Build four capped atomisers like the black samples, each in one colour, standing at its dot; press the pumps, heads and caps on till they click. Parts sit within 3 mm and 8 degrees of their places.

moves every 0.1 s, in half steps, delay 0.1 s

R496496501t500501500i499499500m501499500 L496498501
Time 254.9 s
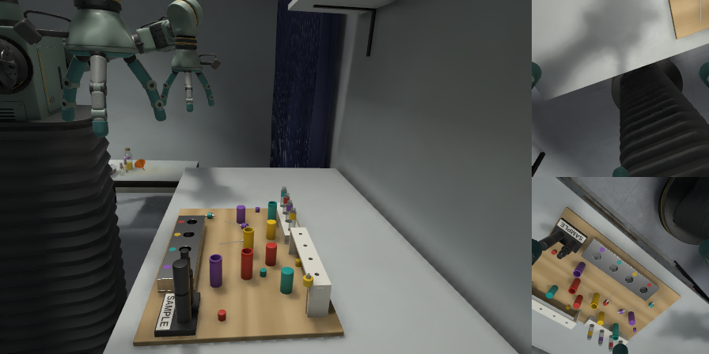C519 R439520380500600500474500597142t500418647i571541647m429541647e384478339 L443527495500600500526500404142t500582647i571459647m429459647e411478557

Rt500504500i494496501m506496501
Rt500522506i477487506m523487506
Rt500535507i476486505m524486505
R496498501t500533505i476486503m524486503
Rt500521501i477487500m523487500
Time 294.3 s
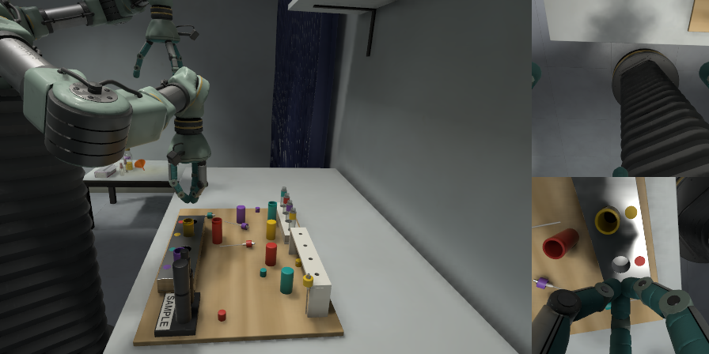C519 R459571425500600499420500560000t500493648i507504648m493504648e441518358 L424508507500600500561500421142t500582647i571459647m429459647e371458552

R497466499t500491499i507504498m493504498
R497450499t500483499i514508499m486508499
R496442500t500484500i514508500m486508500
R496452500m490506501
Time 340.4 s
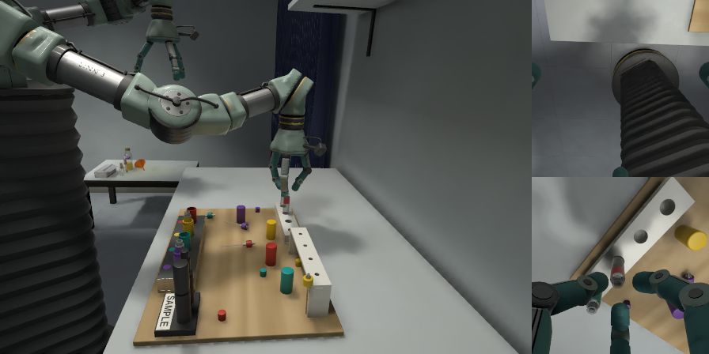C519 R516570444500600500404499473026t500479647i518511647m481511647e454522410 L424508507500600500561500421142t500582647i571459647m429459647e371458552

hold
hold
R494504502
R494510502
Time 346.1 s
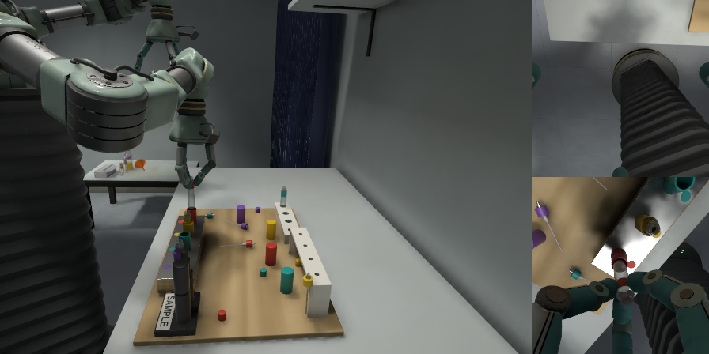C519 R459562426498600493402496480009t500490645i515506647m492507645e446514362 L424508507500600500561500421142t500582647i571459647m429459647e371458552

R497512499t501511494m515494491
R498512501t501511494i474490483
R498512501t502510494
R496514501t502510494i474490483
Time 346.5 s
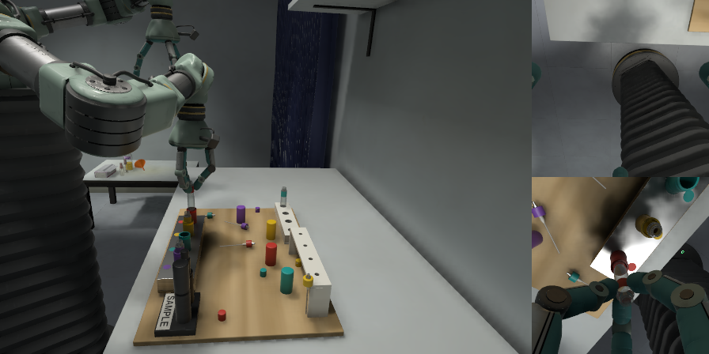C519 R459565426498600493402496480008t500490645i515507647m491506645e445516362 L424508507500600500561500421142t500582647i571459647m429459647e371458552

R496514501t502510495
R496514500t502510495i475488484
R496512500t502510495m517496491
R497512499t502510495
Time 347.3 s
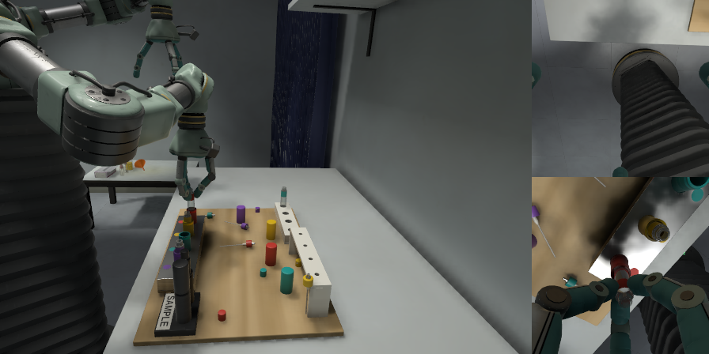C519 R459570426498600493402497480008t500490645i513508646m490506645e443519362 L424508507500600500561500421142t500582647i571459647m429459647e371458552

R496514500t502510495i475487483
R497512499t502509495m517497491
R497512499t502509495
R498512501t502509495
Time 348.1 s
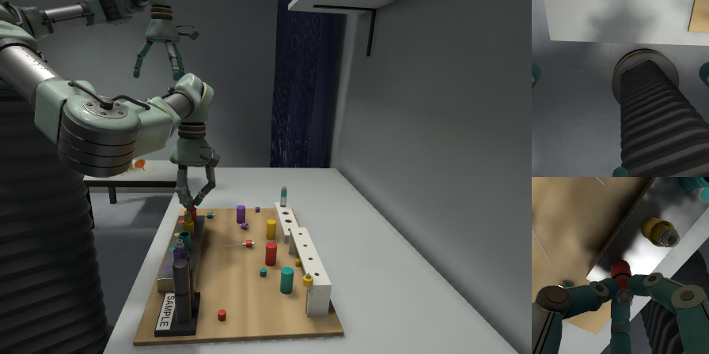C519 R459575426498600493402496480009t500490645i513508646m490506646e442523363 L424508507500600500561500421142t500582647i571459647m429459647e371458552

Rt502509496
R497500499t502509496
R497498499t502509495
Rt502509495m517498492
Rt502509495
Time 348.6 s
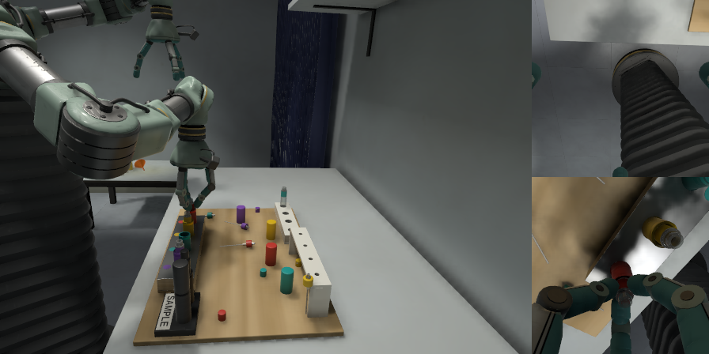C519 R459576426498600493402497480009t500490645i513508646m490506646e441524363 L424508507500600500561500421142t500582647i571459647m429459647e371458552

Rt502508496
Rt502508495
Rt502508495
R498498501t502508495
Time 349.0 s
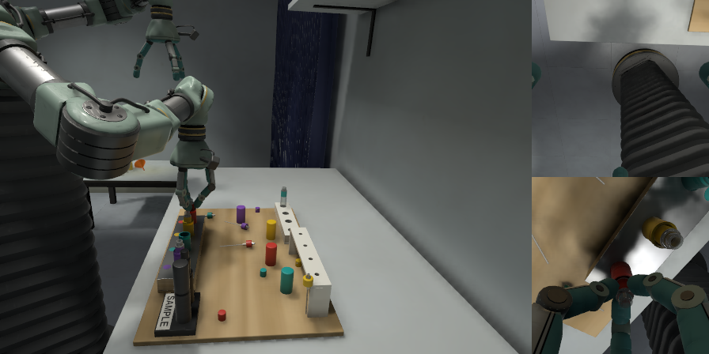C519 R459576426498600493402497480009t500490645i513508646m490506646e441524363 L424508507500600500561500421142t500582647i571459647m429459647e371458552

Rt502508496
Rt502508496i475487482
Rt502508496
Rt502508496
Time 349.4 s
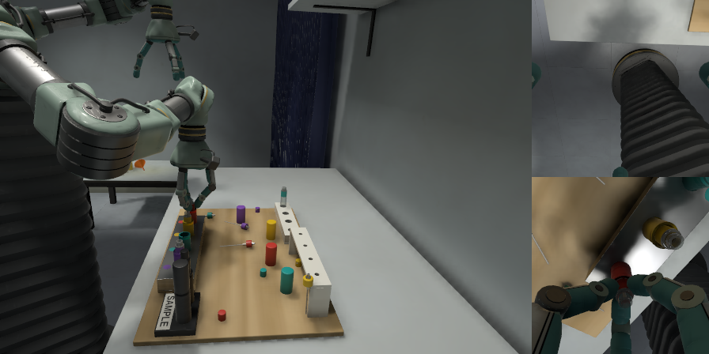C519 R459576426498600493402497480009t500490645i513508646m490506646e441524363 L424508507500600500561500421142t500582647i571459647m429459647e371458552

Rt502508496
Rt502508496
Rt501504498i486493492m509499496
Rt500501500i499500500m501500500
Rt500498500i501501500m499501500
Rt500497500i502501500m498502500
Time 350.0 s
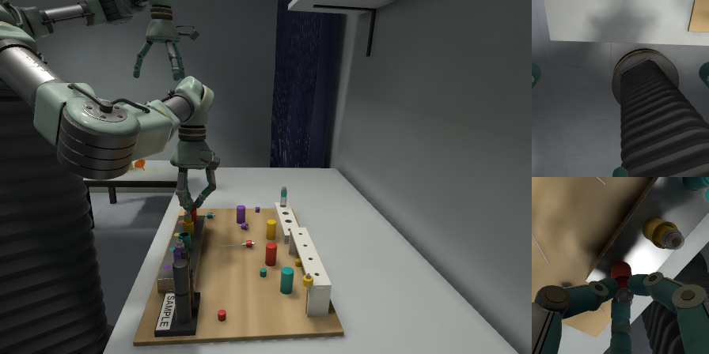C519 R459576426498600493402497480010t500489645i514508647m490506646e441524363 L424508507500600500561500421142t500582647i571459647m429459647e371458552

Rt500496500i502501499m497502500
Rt500492500i505503499m493504500
Rt500492501m493504501
Ri502501500
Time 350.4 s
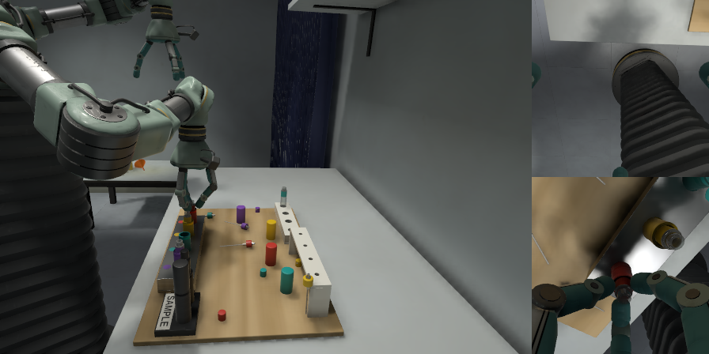C519 R459576426498600493402497480018t500484645i517510646m486508646e441524363 L424508507500600500561500421142t500582647i571459647m429459647e371458552

Rt500497501
hold
R497496499t500499500m499500500
hold
R497494499
hold
R498484501
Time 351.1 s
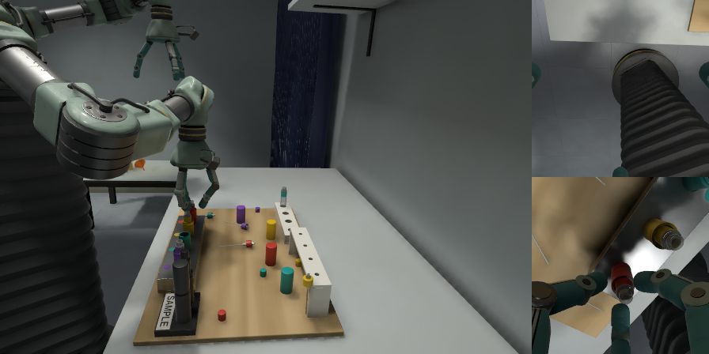C519 R459576426498600493402497480029t500478646i519511646m481511647e441524363 L424508507500600500561500421142t500582647i571459647m429459647e371458552

R498472501
R509454507
R529438519
R558438534502502499500
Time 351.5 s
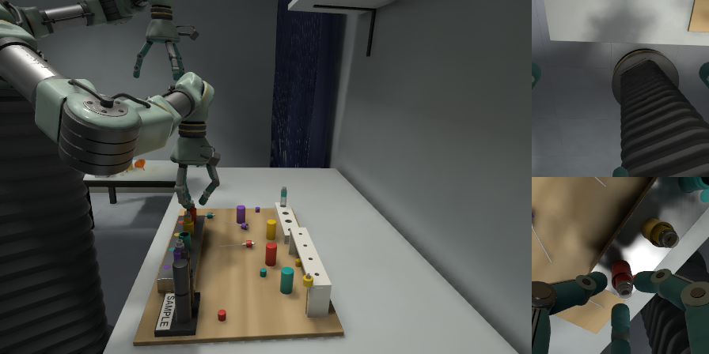C519 R460573426498600493402497480029t500478646i519511646m481511647e442522363 L424508507500600500561500421142t500582647i571459647m429459647e371458552

R587454548e537494569
R606474560504500500500e534514588
R617488566504500499500e529526604
R620496568506500498500e526528614
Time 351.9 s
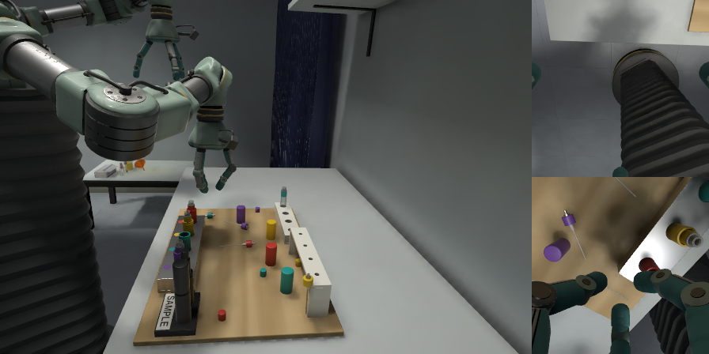C519 R471565432498600494402497481029t500478646i519511646m481511647e448519371 L424508507500600500561500421142t500582647i571459647m429459647e371458552

R622500567e524526624
R622500567505500496500
R622502567505500496500
R620504568505500496500
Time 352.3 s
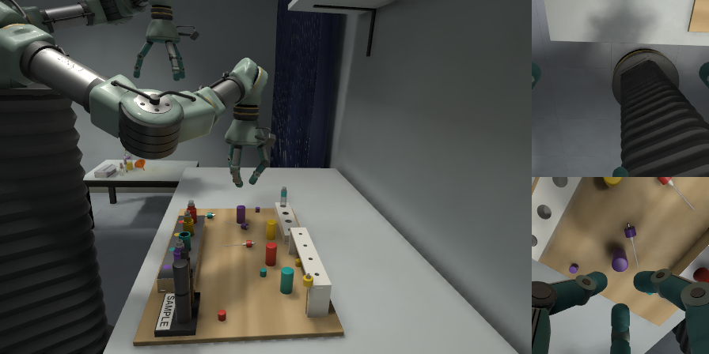C519 R490565442498600497402497481029t500478646i519511646m481511647e452523388 L424508507500600500561500421142t500582647i571459647m429459647e371458552

R616510567
R599516556503500497500
R571522541
R542520525
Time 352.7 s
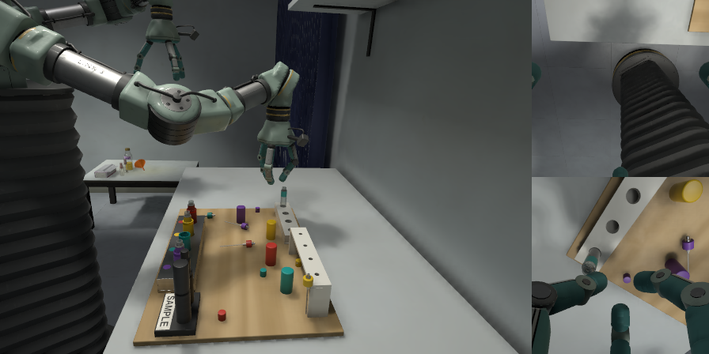C519 R509567453498600500402498481029t500478646i519511646m481511647e455521410 L424508507500600500561500421142t500582647i571459647m429459647e371458552

R519512510
R505504502
hold
hold
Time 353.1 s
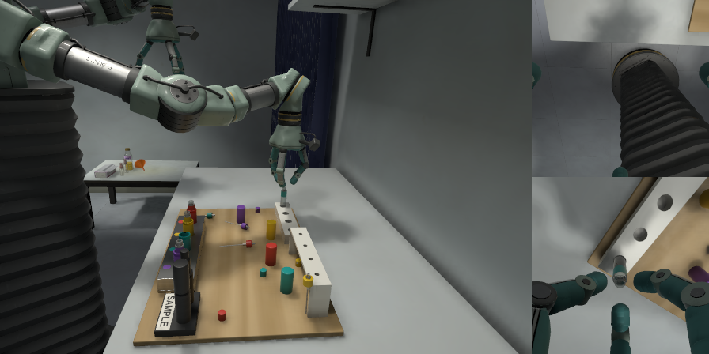C519 R515570456499600500402499481029t500478646i519511646m481511647e456518418 L424508507500600500561500421142t500582647i571459647m429459647e371458552

hold
hold
hold
hold
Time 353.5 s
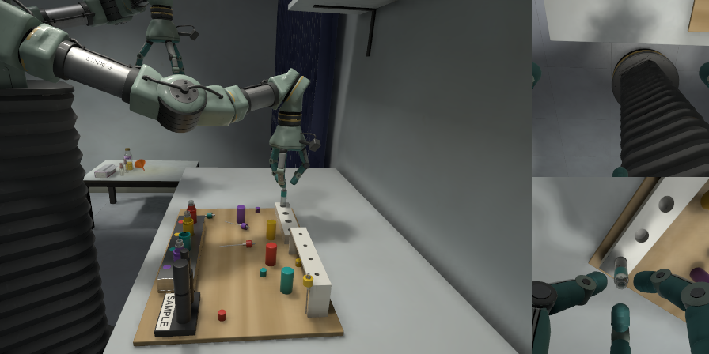C519 R515570456500600500402500481029t500478646i519511646m481511647e456518418 L424508507500600500561500421142t500582647i571459647m429459647e371458552

R491494499
hold
hold
hold
hold
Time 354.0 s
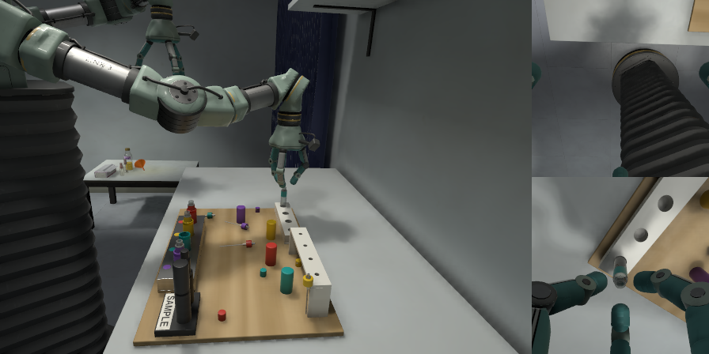C519 R515570456500600500402500481029t500478646i519511646m481511647e455518418 L424508507500600500561500421142t500582647i571459647m429459647e371458552

R494502500
R494510500500498500500
R494524500
R494532500
R493532498
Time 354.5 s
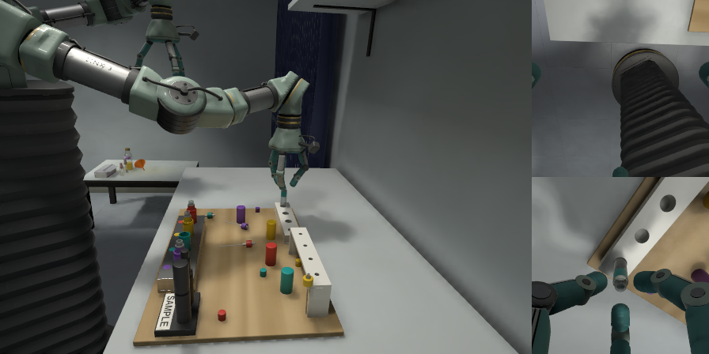C519 R515572456500600500402500480029t500478646i519511646m481511647e455518418 L424508507500600500561500421142t500582647i571459647m429459647e371458552

R493526498
R493516498
hold
hold
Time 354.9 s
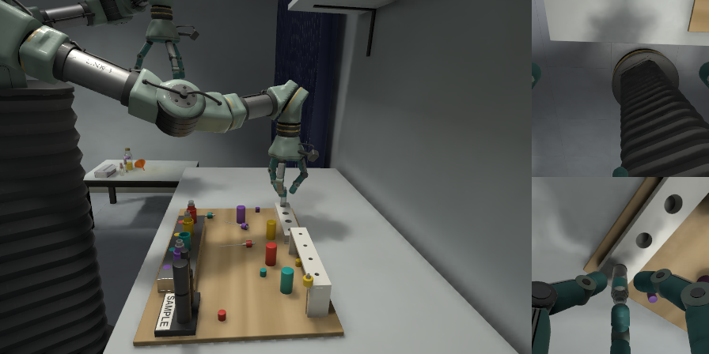C519 R515577456499600500402499480029t500478646i519511646m481511647e454520418 L424508507500600500561500421142t500582647i571459647m429459647e371458552

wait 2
Rt500504500i496498500m505497500
hold
Rt500504500
Rt500504500i496498500m505497499
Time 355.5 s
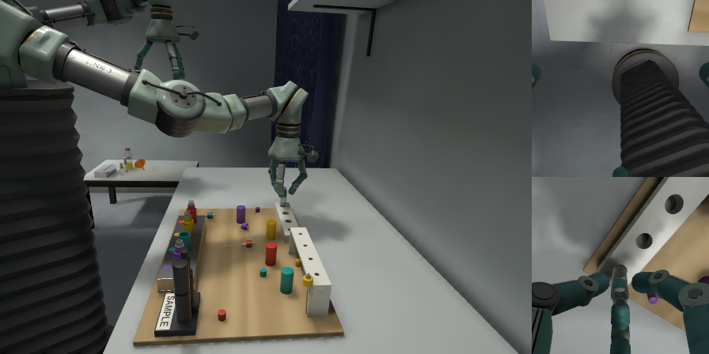C519 R515577456500600500402500480023t500481646i517510646m484510647e454520418 L424508507500600500561500421142t500582647i571459647m429459647e371458552

Rt500504500i496498500m505497499
Rt500504500i496498500m505497500
Rt500504500i496498500m504498500
Rt500502499i497498498m503498498
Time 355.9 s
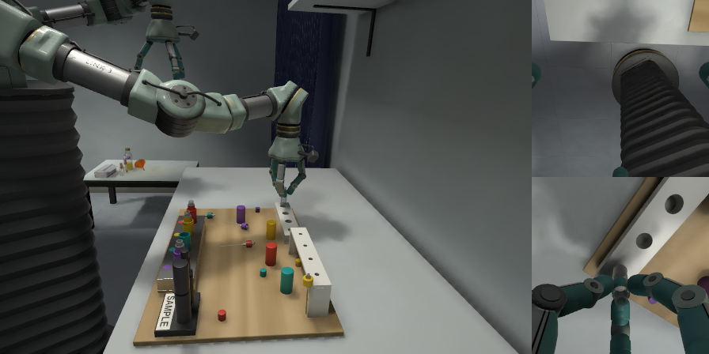C519 R515577456500600500402500480013t500485647i513508647m489507647e454520418 L424508507500600500561500421142t500582647i571459647m429459647e371458552

Rt500508496i489494494m510494494
R496496500t500513492i482490488m517490488
R496486500t500515491i481489487m519490487
R494468500t500514493
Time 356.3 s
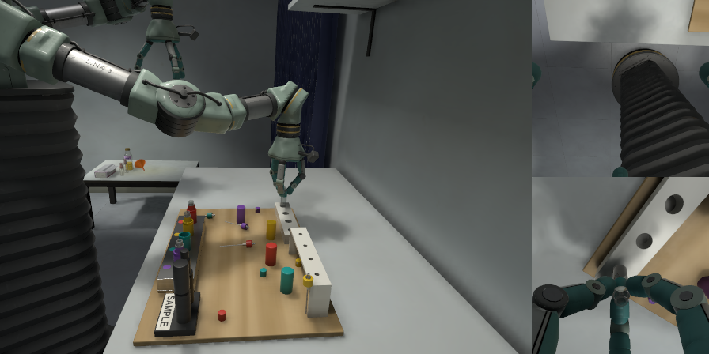C519 R515577456500600500402499480009t500487645i512507646m490505645e454520418 L424508507500600500561500421142t500582647i571459647m429459647e371458552

R489440494
R478410481
R458404458
R435418426
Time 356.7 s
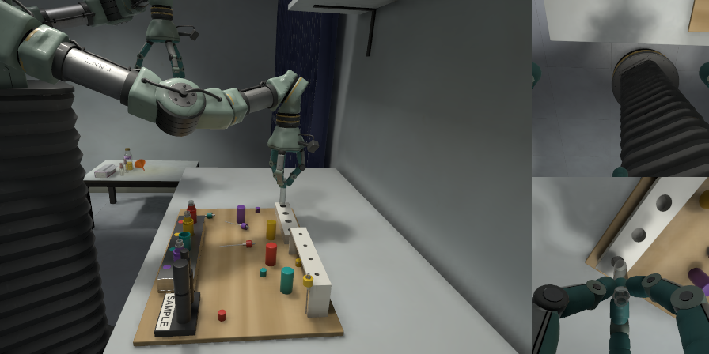C519 R514569455500600500402500480009t500487646i512507646m490505645e455519416 L424508507500600500561500421142t500582647i571459647m429459647e371458552

R413444402e495506346
R399468387e486496323
R390482379e476486321
R385492379i482488488m518492489
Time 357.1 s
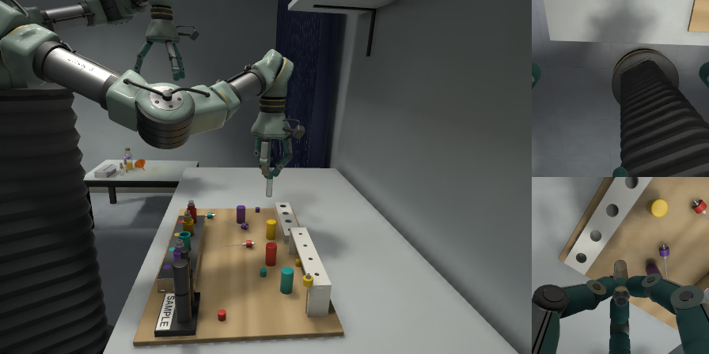C519 R502560441501600500402501480009t500487646i512507646m490505645e454520395 L424508507500600500561500421142t500582647i571459647m429459647e371458552

R386494381
R389496382
R390494379e437460351
R390494379
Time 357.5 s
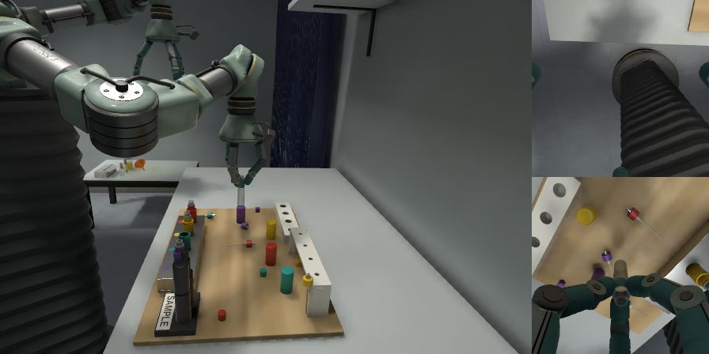C519 R486560423501600500402501480009t500487646i512507646m490505645e448517369 L424508507500600500561500421142t500582647i571459647m429459647e371458552

R396494384
R404494395e438376376
R415494406e448326398
R430492424
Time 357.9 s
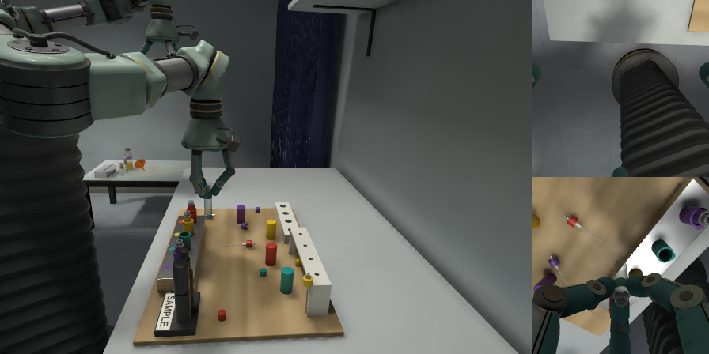C519 R470559405500600500402500481009t500487646i512507646m490505645e436506346 L424508507500600500561500421142t500582647i571459647m429459647e371458552

R443492440
R460494464
R477496479m518493489
Rt500509495i485491491m514498493
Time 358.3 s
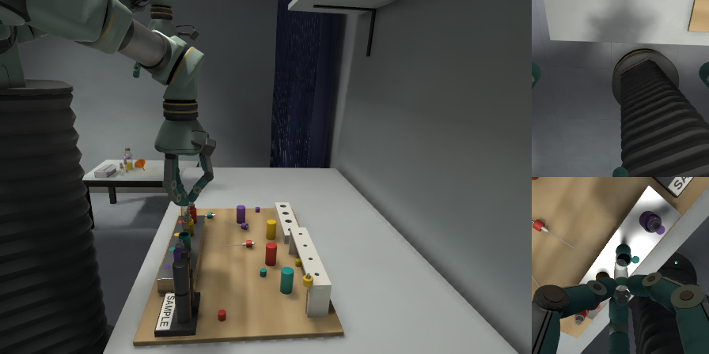C519 R462559396500600499402500480009t500488645i513507646m491504645e431478338 L424508507500600500561500421142t500582647i571459647m429459647e370458552

Rt500508496i486492492m513499494
Ri485491491
Rm512498494
hold
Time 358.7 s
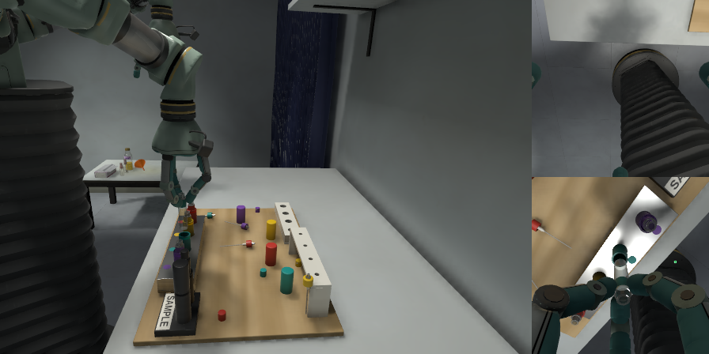C519 R461559396500600500402499480009t500488645i514507646m491505645e431474338 L424508507500600500561500421142t500582647i571459647m429459647e371458552

hold
hold
R498498501
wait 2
Ri483491490m512499494
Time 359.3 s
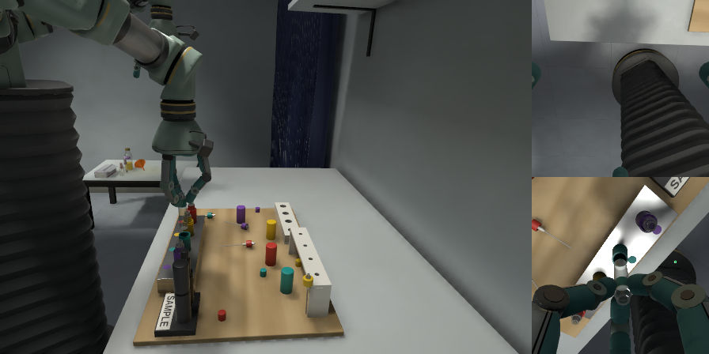C519 R461559396499600500402499480009t500488645i514507646m491505645e431474338 L424508507500600500561500421142t500582647i571459647m429459647e371458552

hold
hold
R496498500
R494500502497500499500
R495504504493500498500
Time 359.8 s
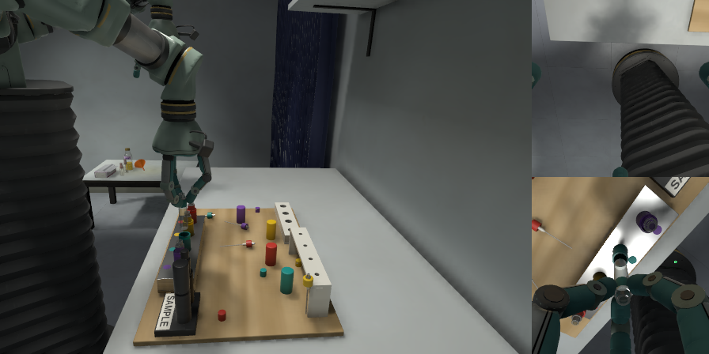C519 R461559396500600500402499480009t500488645i514507646m491505645e431474338 L424508507500600500561500421142t500582647i571459647m429459647e371458552

R495508504490500497500
R495510504
R496512501
R496512501497500499500t501507496i482491489
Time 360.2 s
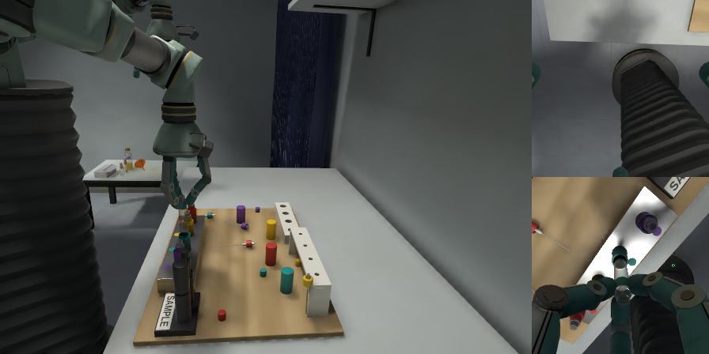C519 R461561396500600496402499480009t500488645i514507646m491505645e432480338 L424508507500600500561500421142t500582647i571459647m429459647e371458552

R496512500
R496512500
R496512500
R497512499
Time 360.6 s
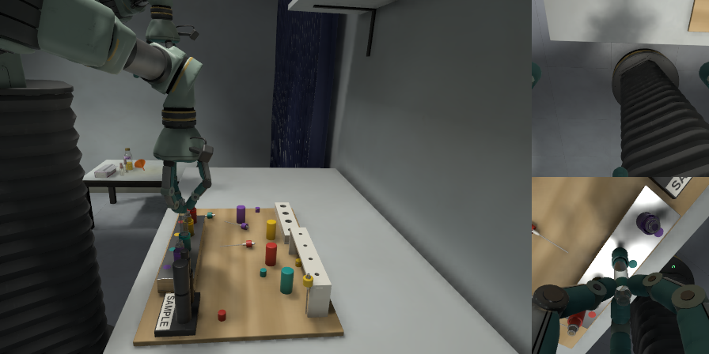C519 R461563397500600495402500480009t500488645i513508646m491505645e432484338 L424508507500600500561500421142t500582647i571459647m429459647e371458552

R497512499
R497514497
R495514498
R495514498t501506497i481490488m512500494
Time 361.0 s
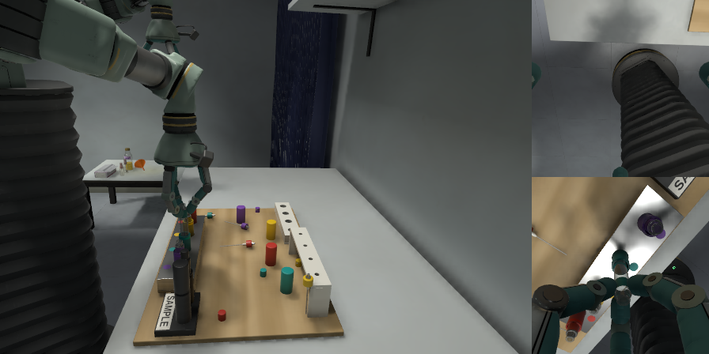C519 R461565397500600495402499480009t500488645i513508646m491505645e432487338 L424508507500600500561500421142t500582647i571459647m429459647e371458552

R496512500
R497512499
R497512499
R497512499
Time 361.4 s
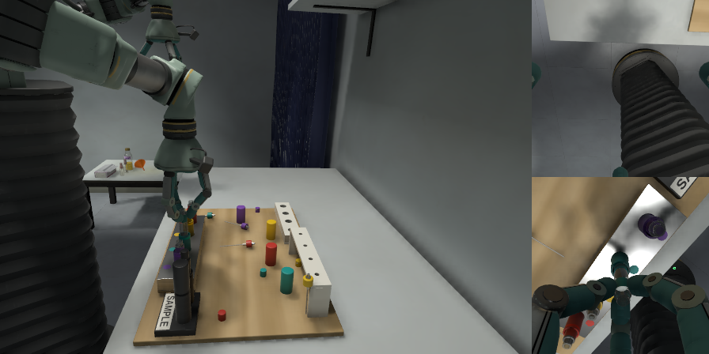C519 R461568396501600495402499480009t500488645i513508646m491506645e432488338 L424508507500600500561500421142t500582647i571459647m429459647e371458552

R496512500
R496512500
R496512500
R497514499
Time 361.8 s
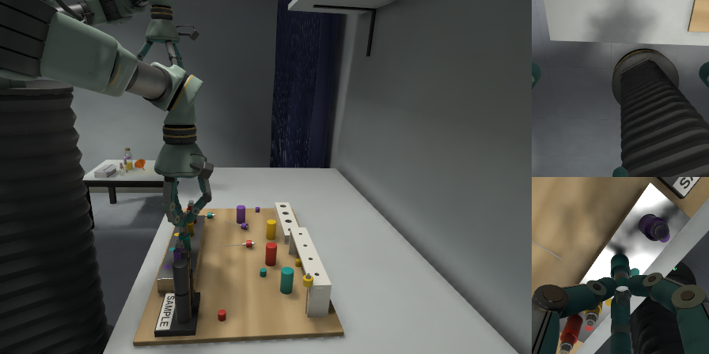C519 R461570396500600495402499480009t500488645i513508646m491506645e432490338 L424508507500600500561500421142t500582647i571459647m429459647e371458552

R497514499
R497514499
R496512500
R496512500
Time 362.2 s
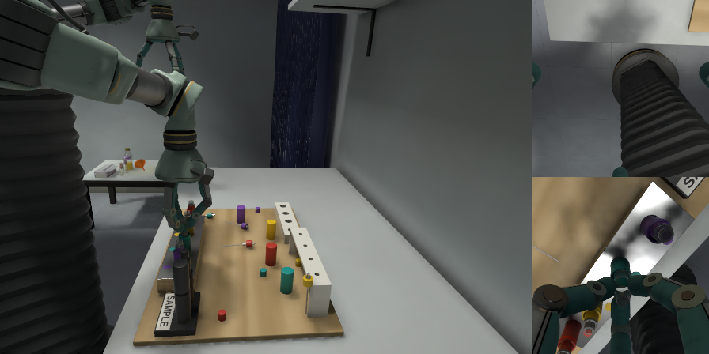C519 R461573396501600495402500480009t500488645i513508646m491506645e432493338 L424508507500600500561500421142t500582647i571459647m429459647e371458552

R496512500
R496512500
hold
hold
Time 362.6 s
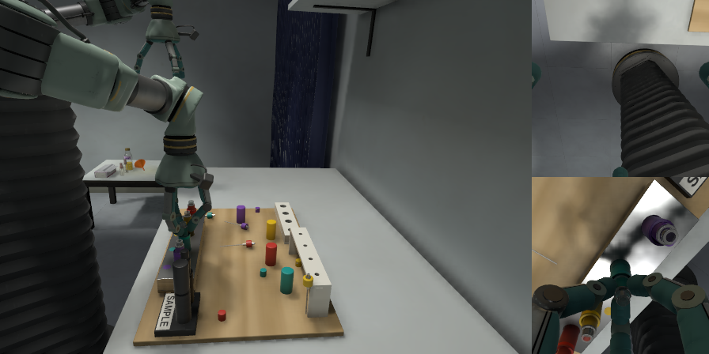C519 R461575396501600495402500480009t500488645i513508646m491506645e432495339 L424508507500600500561500421142t500582647i571459647m429459647e371458552

Rt501506497m512500495
Rt501505497
Rt501505497i481490488
Rt501506498i480490488
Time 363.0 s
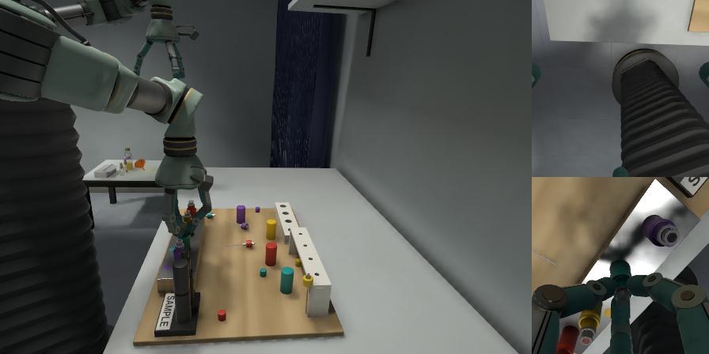C519 R461576396501600495402500480010t500488645i513507646m490506645e432495339 L424508507500600500561500421142t500582647i571459647m429459647e371458552

R498496501t501504498i488494493m507499497
Rt500501500i498499499m501500500
R498494501t500499500i501500500m499501500
R497494499t500497500i502501500m498502500
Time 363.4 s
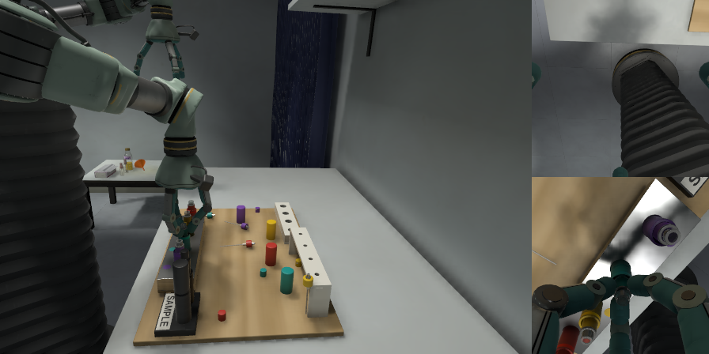C519 R461576397500600495402499480011t500487646i514508646m490505646e432496339 L424508507500600500561500421142t500582647i571459647m429459647e371458552

Rt500496500i502501500m497502500
R497494499t500496500i503502500m497502500
R496488500i502501500m496503500
R496474500t500497500m496503500
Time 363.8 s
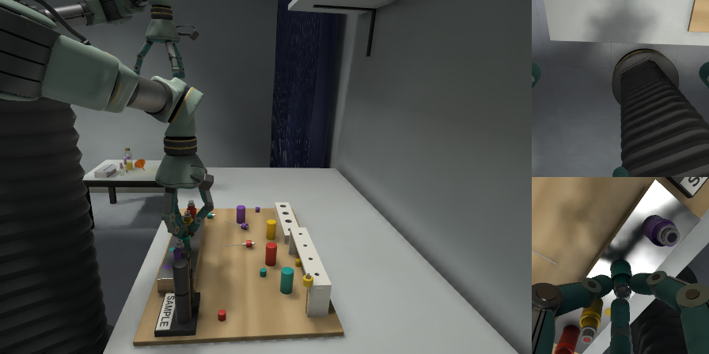C519 R461575396501600495402500480019t500483646i517510646m487508646e432495339 L424508507500600500561500421142t500582647i571459647m429459647e371458552

R506456493500502500500t500497501m496502501
R529440480500508500500i501500500
R556438461502518499500
R586454444502526499500
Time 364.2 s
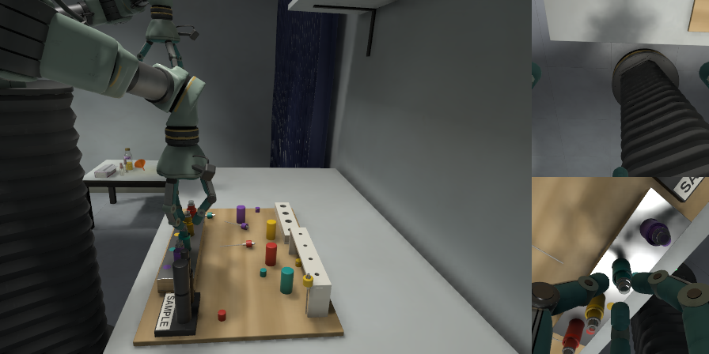C519 R463569395500600495402499482024t500480646i518510646m483510646e432491338 L424508507500600500561500421142t500582647i571459647m429459647e371458552

R606474430504532499500
R618492423504536499500
R623500419503538497500t500499500
R622504417503538497500
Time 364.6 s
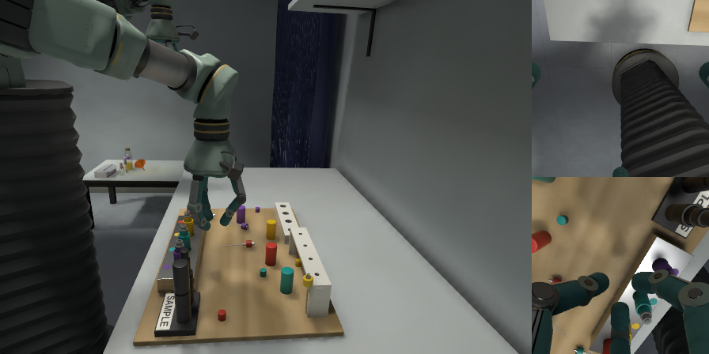C519 R480565385500600497400500499025t500480647i518510646m482510646e432485338 L424508507500600500561500421142t500582647i571459647m429459647e371458552

R622506417501538497500
R620506418502538499500
R617506421502536499500
R610506428502534499500
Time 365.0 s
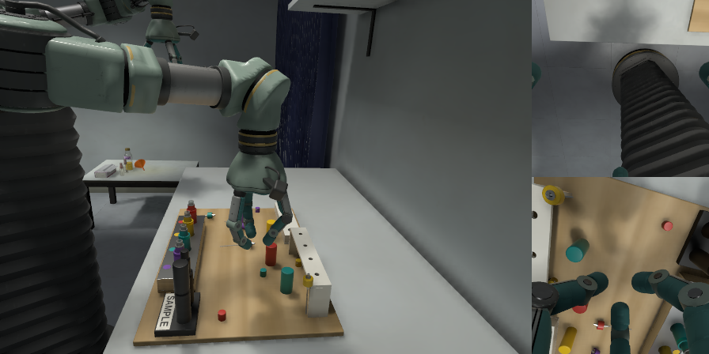C519 R499566372500600498402501519025t500479647i518510646m482510646e434499342 L424508507500600500561500421142t500582647i571459647m429459647e371458552

R601506434502532499500
R581506448500526500500
R559502463500520500500
R533500479
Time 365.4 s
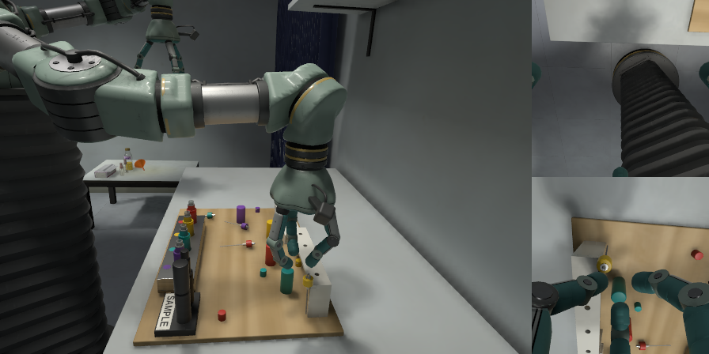C519 R515568361500600501406500535025t500479647i518510646m482510646e443509355 L424508507500600500561500421142t500582647i571459647m429459647e370458552

hold
hold
hold
hold
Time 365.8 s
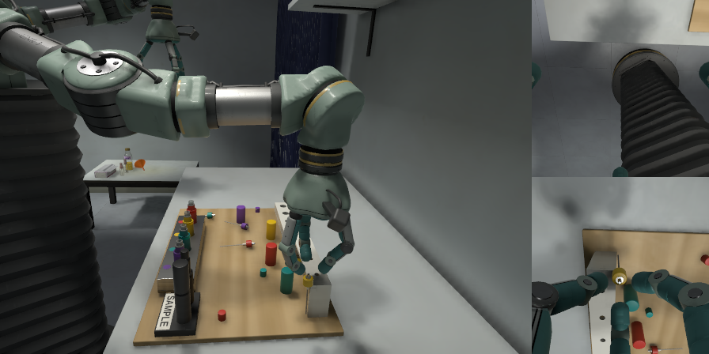C519 R519568359500600500408500538025t500479647i518510646m482510646e448508362 L424508507500600500561500421142t500582647i571459647m429459647e370458552

hold
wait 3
R493494503
hold
hold
